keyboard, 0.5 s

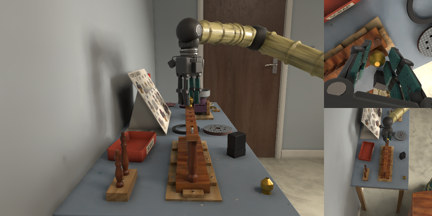R 92 146 827, 0 100 0, 81 0 58, 36. Camera 321, -1 21 98, 100 3 0

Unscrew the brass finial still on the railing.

> w1 e57 x17
